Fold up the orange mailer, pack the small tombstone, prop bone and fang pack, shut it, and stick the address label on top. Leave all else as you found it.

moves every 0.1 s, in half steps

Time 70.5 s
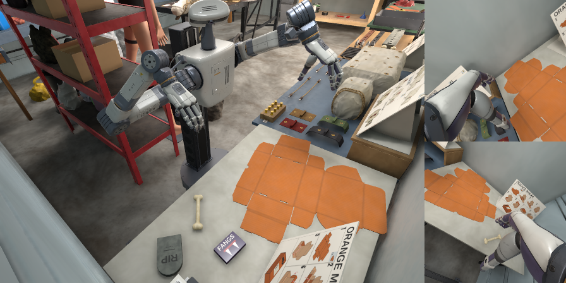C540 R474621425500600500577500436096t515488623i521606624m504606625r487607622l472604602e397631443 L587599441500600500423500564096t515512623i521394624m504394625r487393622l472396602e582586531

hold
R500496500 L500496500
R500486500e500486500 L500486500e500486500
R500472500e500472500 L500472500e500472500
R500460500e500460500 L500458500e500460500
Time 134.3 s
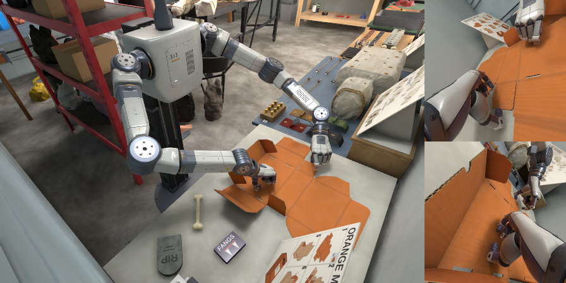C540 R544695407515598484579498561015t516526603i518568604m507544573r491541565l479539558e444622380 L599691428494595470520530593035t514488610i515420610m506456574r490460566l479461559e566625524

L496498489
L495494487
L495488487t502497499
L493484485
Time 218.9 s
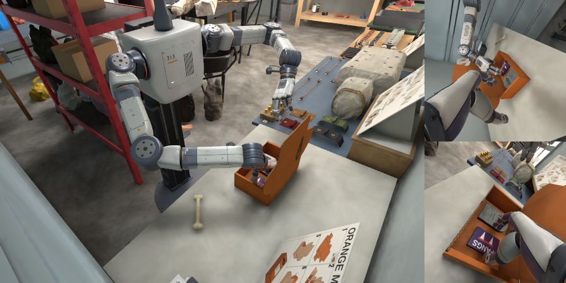C540 R540676406500600500566500575069t515505624i524589625m506588625r491540566l479539560e445625387 L570643461531591471569500573080t515501625i524406626m506405625r490460566l479461559e571596571

R471412488500510500500t500512500i500488500m500488500 L524510519
R446438478500520502500t500512500i500488500m500488500 L544518534
R422468467500530502500t500511500i500489500m500489500e403484465 L537514529
R409486464502534500500t500503500i500495500m500495500e388488470 L515504513
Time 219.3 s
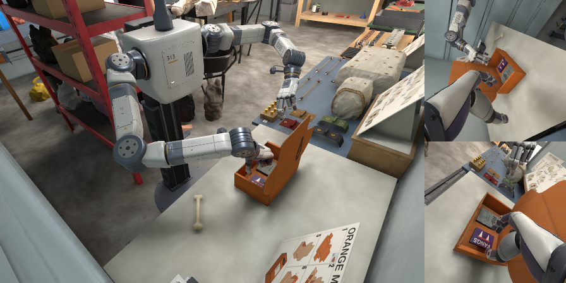C540 R531662402500600500575500566043t515518624i524575625m506575625r491540566l479539560e434620380 L576645466531591471569500573080t515501625i524406626m506405625r490460566l479461559e569595575

R400500460502536500500t500502500i500497500m500497500 L500500502
R397500458500536500500t500499500
R397502458500536502500t500504499i500497499m500497499r500500499l500500499
R402502459500536502500t500503500i500499500m500499500r499500500l501500500
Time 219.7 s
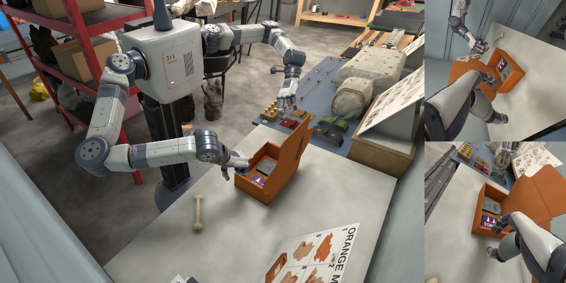C540 R510662394500600500589500546037t515520624i524572625m506572625r491540566l479539559e409617377 L576645466531591471569500573080t515501625i524406626m506405625r490460566l479461559e569595576

R403504457500536500500t500505500i500497500m500498500r500500499
R405506455500536500500t500499500i500501500m500501500r500500501
R404508453500536500500t500499500i500501500m500501500
R406512452500536500500t500499500
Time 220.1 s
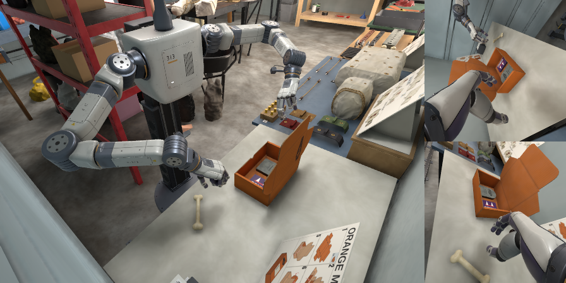C540 R494662386500600500597500525034t515522624i524571625m506571625r490540566l479539560e386612380 L576645466531591471569500573080t515501625i524406626m506405625r490460566l479461559e569595576

R417528456500532500500
R433548463500526502500
R461576478500516502500
R483590489
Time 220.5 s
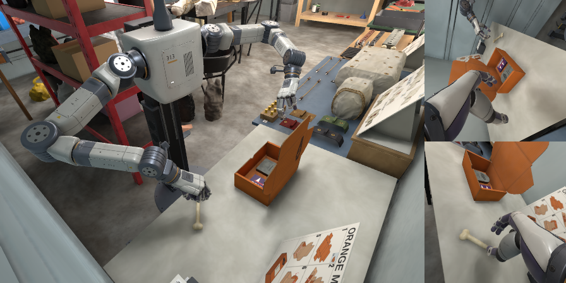C540 R477671377500600500600500503035t515522624i524572625m506572625r490540567l479539560e374608384 L576645466531591471569500573080t515501625i524406626m506405625r490460566l479461559e569595576

R496566499
R500528500e505500497
Rr500500499e502496498
hold
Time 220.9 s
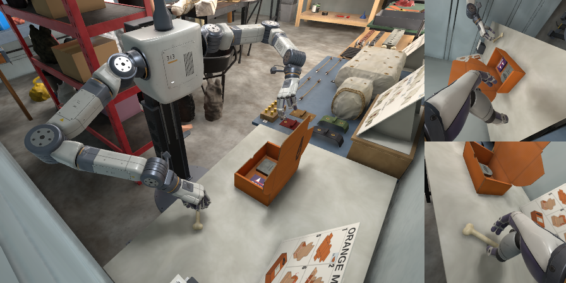C540 R477680377500600500600500503035t515522624i524572625m506572625r490540566l479539560e375610384 L576645466531591471569500573080t515501625i524406626m506405625r490460566l479461559e569595576

hold
hold
hold
R502522500
R504544499500498500500
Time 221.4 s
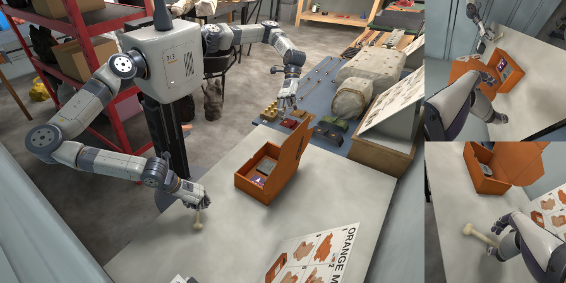C540 R477681377500600500600500503035t515522624i524572625m506572625r490540566l479539560e375611384 L576645466531591471569500573080t515501625i524406626m506405625r490460566l479461559e569595575

R502552500
R502540500
R500522500
hold
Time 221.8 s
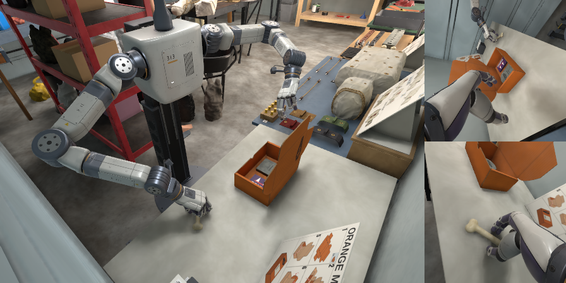C540 R478689377500600500600500504035t515522624i524572625m506572625r490540566l479539560e377614385 L576645466531591471569500573080t515501625i524406626m506405625r490460566l479461559e569595576

hold
Rt500505500i500496500m500496500
R500502500
Ri500496500m500496500
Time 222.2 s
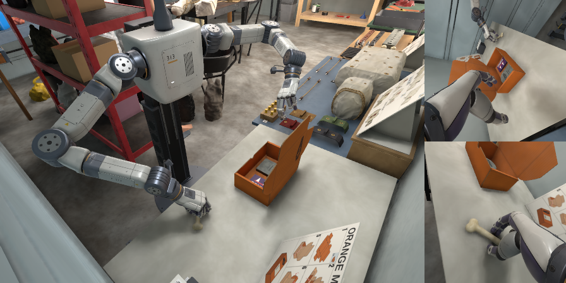C540 R478690377500600500600500504027t515526624i524568625m506568625r490540566l479539560e377614385 L576645466531591471569500573080t515501625i524406626m506405625r490460566l479461559e569595576

Rt500504500i500496500m500496500
Ri500496500m500496500
Rt500504500i500496500m500496500
Rt500504500i500495500m500496500
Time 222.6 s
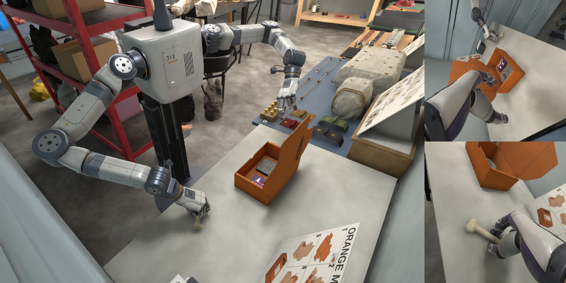C540 R478690377500600500600500504018t515530624i524563625m506564625r490540566l479539560e377615385 L576645466531591471569500573080t515501625i524406626m506405625r490460566l479461559e569595576

Rt500504500i500495500m500496500
Rt500504500i500495500m500496500
Rt500499500i500499500m500495500
Rt500502499i500498499m500499499
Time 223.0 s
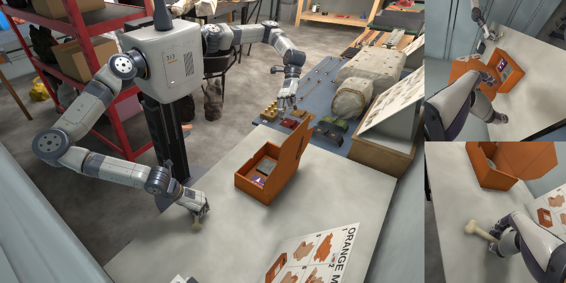C540 R478690377500600500600500504014t515531625i524560626m506559626r490540566l479539560e377615385 L576645466531591471569500573080t515501625i524406626m506405625r490460566l479461559e569595576

Rt501510497i499496498m500497498r500500498l500501499
Rt501517495i499493498m500496498r500500497l500500497
Rt501518494i498492497m499494497
R500496500t501516495m499493497r500500497l500500497
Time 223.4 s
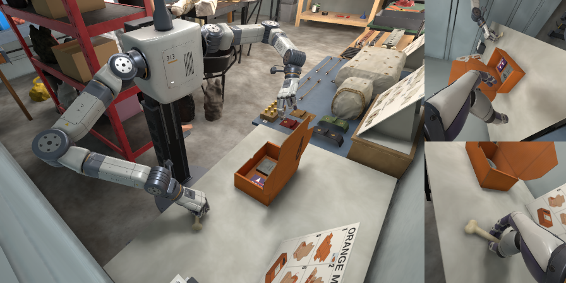C540 R478690377500600500600500504011t515534624i524559625m506560625r490540563l479539557e377615385 L576645466531591471569500573080t515501625i524406626m506405625r490460566l479461559e569595576

R500480500i498491497r500500497
R500462500l501501498
R500452500t502516495r500500497l501501498
R500454500
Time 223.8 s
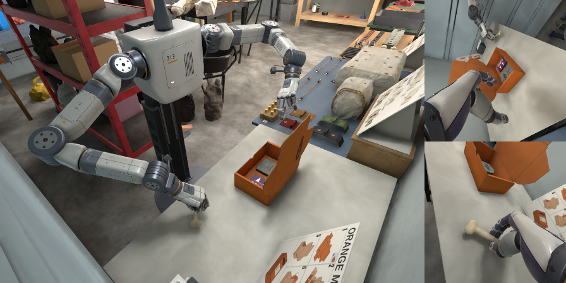C540 R477684377500600500600500504011t515533624i523559625m506560625r491540560l479540554e376612385 L576645466531591471569500573080t515501625i524406626m506405625r490460566l479461559e569595576

R500470500r500501497l500500498
hold
Rr499501498l500501498
hold
hold
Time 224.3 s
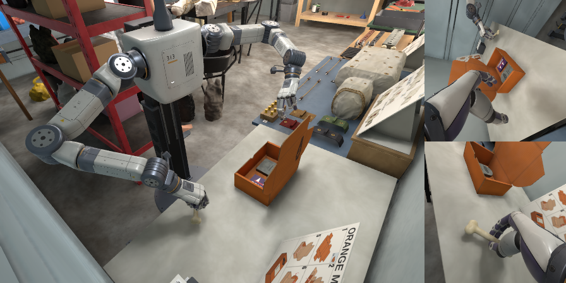C540 R477680377500600500600500504011t515534624i523559625m506560625r490541557l479541552e375611384 L576645466531591471569500573080t515501625i524406626m506405625r490460566l479461559e569595576

R502456502r500501499l499501499
R507414503500502500500
R528400515500508500500
R551424530502516500500
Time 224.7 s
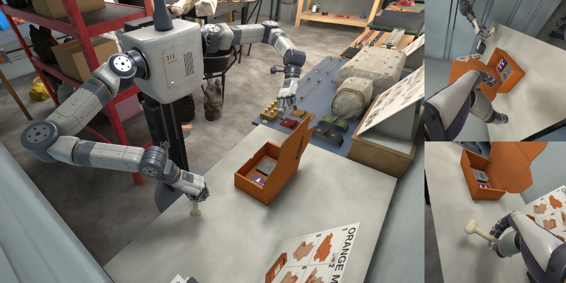C540 R479667378500600500600500501011t515534624i523559625m506560625r490542556l478542551e375607384 L576645466531591471569500573080t515501625i524406626m506405625r490460566l479461559e569595575

R578458543502522500500e565526476
R594486548500528500500
R601498554500530500500
R599500555500530500500
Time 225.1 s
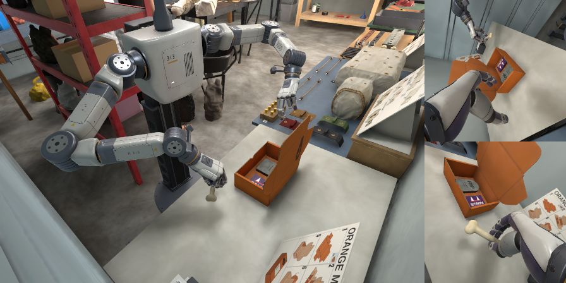C540 R497662387500600500599500484011t515534624i523559625m506560625r490542556l478542551e391615379 L576646466531591471569500573080t515501625i524406626m506405625r490460566l479461559e569595575

R599498555500528500500
R599500555498530500500
R599500553498530500500
R601500554500530500500e631534522
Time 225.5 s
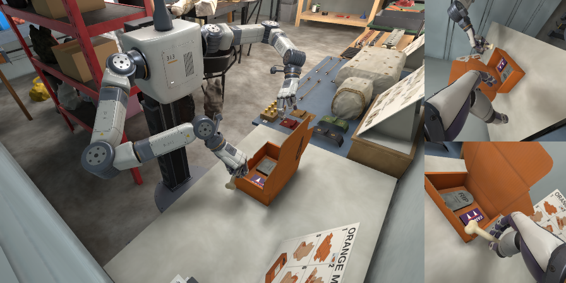C540 R516662398500600500593500464011t515534624i523559625m506560625r490542556l478542551e415626380 L576645466531591471569500573080t515501625i524406626m506405625r490460566l479461559e569595575

R601500552500528500500e629524528
R599500555500528500500e628518537
R599500555498530500500
R597504553498530498500
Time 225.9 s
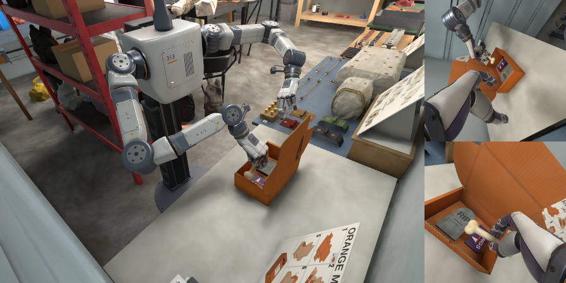C540 R534662408499600501585501448011t515534624i523559625m506560625r490542556l478542551e441630388 L576646466531591471569500573080t515501625i524406626m506405625r490460566l479461559e569595575

R585526546500524498500
R567552537500520500500
R537582519
R514598507e499532527
